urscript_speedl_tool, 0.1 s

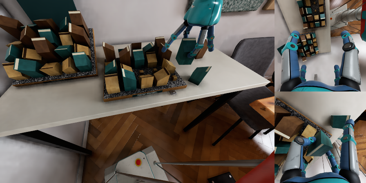R 173 149 313, 0 100 1, 2 1 -100, 38, tips 0 -24 123, 82 0 119, 0 27 123, -81 0 120. L -157 -234 260, 0 100 0, 76 0 -65, 126, tips 0 73 123, 73 0 123, 0 -73 123, -73 0 123. Base. Head -23 50. Camera 282, 0 77 64, 100 0 0

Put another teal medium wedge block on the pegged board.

speedl(in_tool([-0.053, 0.038, 0.104, -0.01, -0.07, -0.33]), a=5) # right
rq_move(209) # right
set_thumb([0.000, 0.000, 0.000]) # right
set_index([0.000, 0.000, 0.000]) # right
set_middle([0.000, 0.000, 0.000]) # right
set_ring([0.000, 0.000, 0.000]) # right
speedl(in_tool([0.000, 0.000, 0.000, 0.00, 0.00, 0.00]), a=5) # left
rq_move(0) # left
set_thumb([0.000, 0.000, 0.000]) # left
set_index([0.000, 0.000, 0.000]) # left
set_middle([0.000, 0.000, 0.000]) # left
set_ring([0.000, 0.000, 0.000]) # left
set_base([0.000, 0.000, 0.00])
set_head([0.00, 0.00])
